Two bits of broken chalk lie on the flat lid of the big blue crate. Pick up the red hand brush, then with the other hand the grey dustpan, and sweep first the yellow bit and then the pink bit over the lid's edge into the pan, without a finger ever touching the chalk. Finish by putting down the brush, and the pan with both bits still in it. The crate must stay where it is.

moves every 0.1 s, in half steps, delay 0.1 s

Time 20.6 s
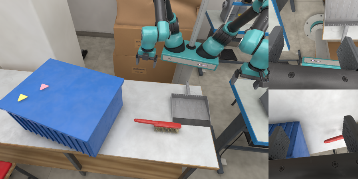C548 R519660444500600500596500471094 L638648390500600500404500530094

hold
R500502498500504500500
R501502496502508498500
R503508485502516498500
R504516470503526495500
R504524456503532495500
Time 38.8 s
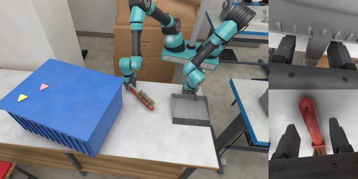C548 R496722449517597480577500564052 L598723442502597526400500509056

hold
R500502500
hold
hold
R500500500500500500460
R500500500500500500460
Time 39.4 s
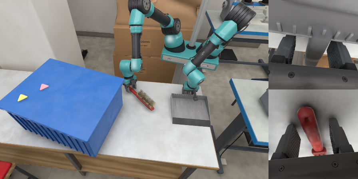C548 R496725449516597480577500564052 L598723442502597526400500509056

R500500500500500500460
R502500500500500500461
hold
R500500500
hold
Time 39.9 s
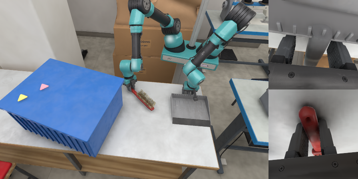C548 R496725449517597480577500564021 L598723442502597526400500509056

hold
R497498505
R490494512500504500500
R481492525500506500500
R470492540500506498500
R460494552498508498500
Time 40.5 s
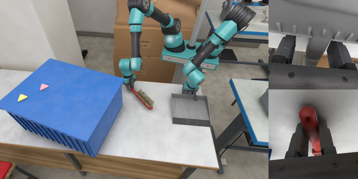C548 R494724451515597481578500562021 L598723442502597526400500509056

R459494556498508498500
R458496559498508498500
R457496557500508498500
R457498557500506500500
R459498556498506500500
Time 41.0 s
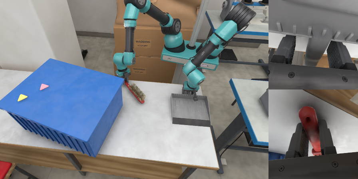C548 R483723467515597479583500556021 L598723442502597526400500509056

R457500557498508498500
R459502554500508498500
R460502552500508500500
R465504547498508500500
R475504534498506498500
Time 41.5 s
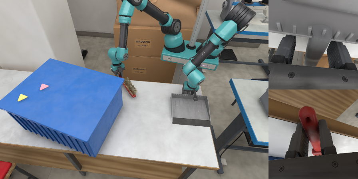C548 R472724482513597478586500551021 L598723442502597526400500509056

R486504520
R494502510500502500500
hold
R500500500
hold
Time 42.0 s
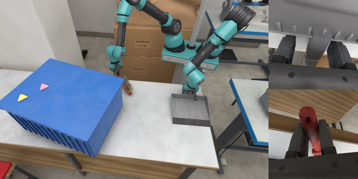C548 R468725487512597478588500548021 L598723442502597526400500509056

hold
R500500500500500500520
hold
hold
hold
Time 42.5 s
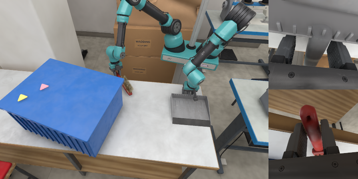C548 R468725487512597478588500548031 L598723442502597526400500509056

hold
hold
R500500502498500498500
R497500507495500497500
R494502512488500492500
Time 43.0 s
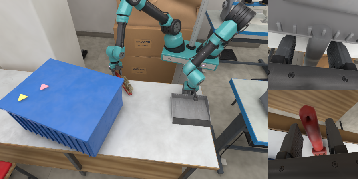C548 R468725487513596476588500548041 L598723442502597526400500509056

R493502514481500488500
R493502514474502485500
R494502512469500482500
R494502508467500481500
R495500505465500481500
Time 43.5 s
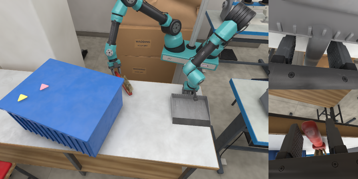C548 R466725490524586456588499548041 L598723442502597526400500509056

R497498505465500481500
R499500504465500481500
R499500504465500481500
R498498502465500481500
R500498502467500481500
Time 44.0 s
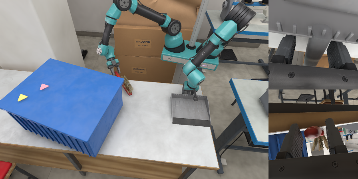C548 R465725491537563431588500547041 L598723442502597526400500509056

R500498500467500481500
R502498500465500481500
R502498500465500481500
R500498500467500481500
R500498500467500481500
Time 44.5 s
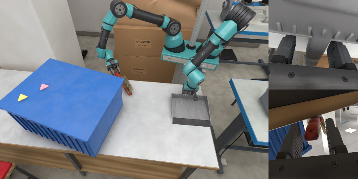C548 R465724491545531416588500548041 L598723442502597526400500509056

R502498500467500483500
R502498500467500483500
R500498500472500486500
R500498500481500488500
R502498498488500492500
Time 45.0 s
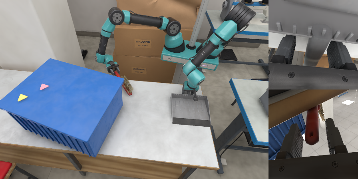C548 R465723491548500412588500548041 L598723442502597526400500509056

R502500500
hold
hold
hold
R500500500500500500460 L500500500500500500460
R500500500500500500460 L500500500500500500460
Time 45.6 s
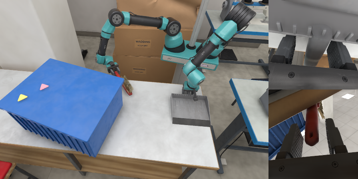C548 R466723491548496412588500548041 L598723442502597526400500509056

R500500500500500500462 L500500500500500500460
L500500500500500500460
L500500500500500500462
hold
hold
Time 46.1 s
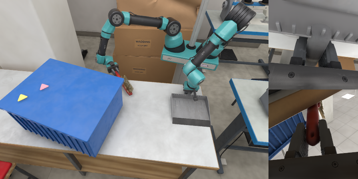C548 R466723491548496412588500548021 L598723442502597526400500509022

hold
R500492500
R500474500
R500446498
R500420498
R500400500500500492500
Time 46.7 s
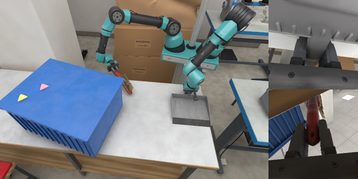C548 R466718491548497412588500548021 L598723442502596526400500509022

R500392500506502482500
R500390500512504471500
R500390500517504459500
R500388500522506450500 L500494498498504502500
R498390500525512445500 L499484496498508502500
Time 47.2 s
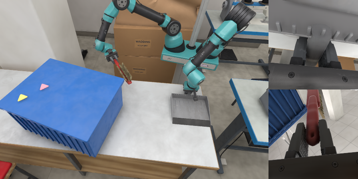C548 R466689491545497411587477544021 L598723442502596526400500509022

R498390500527518439500 L495472489495516505500
R498390498526522435500 L489462478492524508500
R498392498526522433500 L482458467490530510500
R496394499523522429500 L479462460490534510500
R490398494519524428500 L477466454490534510500
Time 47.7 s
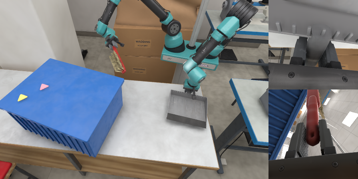C548 R465660491528501404563424517021 L596716438501597523404495527022

R480402486517526429500 L474472450492534512500
R464418477515524429500 L473476451492532512500
R447434465512526426500 L470478447490532512500
R430456454508528426500 L469480445490534512500
R423478448504528427500 L469482445490534512500
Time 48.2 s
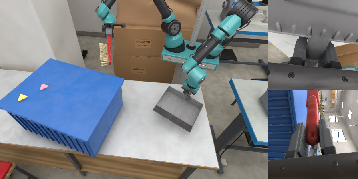C548 R458636486506508401502400492021 L589708424497599517419488557022

R416494445502528426500 L465484446490534512500
R413500444500528426500 L465486444490532512500
R412504444496530427500 L465486444492532512500
R409504441492530428500 L463486445490534512500
R407506441489530433500 L461488447490534512500
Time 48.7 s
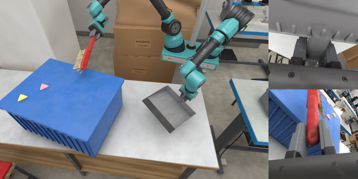C548 R435633471487514402437422497021 L580704410492599512443485581022

R404508440485530436500 L461490447490534512500
R405508442482530440500 L462490449492532512500
R405508442481528445500 L458490450493532514500
R404508440483526453500 L456490450493534514500
R402508440484526465500 L456492452492534512500
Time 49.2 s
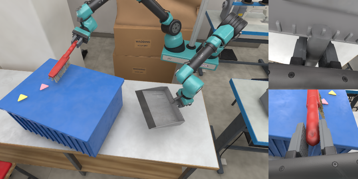C548 R410635455469517406408472526021 L569702396485598509474487596022

R404508440487524478500 L455492453492532512500
R406510439492520492500 L453494457493532514500
R411508442496516501500 L452494462493532514500
R418508447497512503500 L452496468492530512500
R430506454497510503500 L451494474492530512500
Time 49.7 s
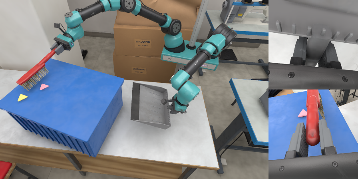C548 R385636439454517413411492546021 L557700384478597509507492599022

R449508466498508502500 L447496481494530512500
R469504480 L448496489494528512500
R485502489 L457498499496520509500
L472498502497512507500
hold
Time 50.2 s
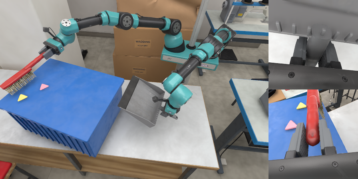C548 R373637432449517416414492550021 L544699380472595510534500594022

R498500500497500503500 L498498500
R498500500
L500500500502500502500
R500498498498500502500
L500500500
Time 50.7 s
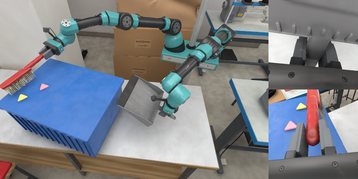C548 R373638432449516416414492551021 L542699380472595511536500593022

R500500498497500503500 L498498500501500504500
R497508495495498503500 L494498501
R496518493495498503500 L491498504
R500532492495498503500 L487500507502500502500
R506536490 L485498507
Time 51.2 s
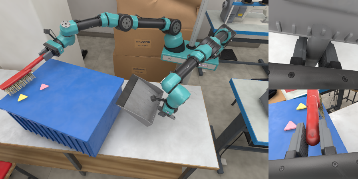C548 R373640431449514415414491550021 L541699380471595511536500593022

R512534489 L483498506
R521520485498498500500 L485498505
R529506481500496500500 L489500505
R532496478503492497500 L493498504
R530484479507484496500
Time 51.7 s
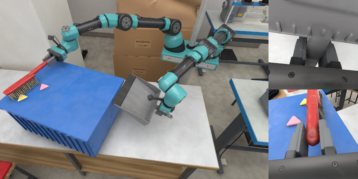C548 R377646427450511414413491549021 L537699382471595512535499593022

R529484481507476496500
R532492487504474499500
R535496492500474500500
R540498495500474500500
R542502497500474500500
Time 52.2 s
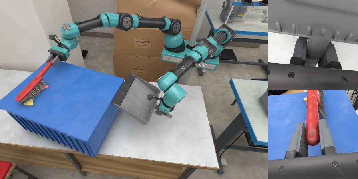C548 R386644423469516406405491530021 L537699382471595512536499593022

R543508499498474500500
R544514502494474499500
R544516506494474499500
R543514509496476499500
R543508509498476500500
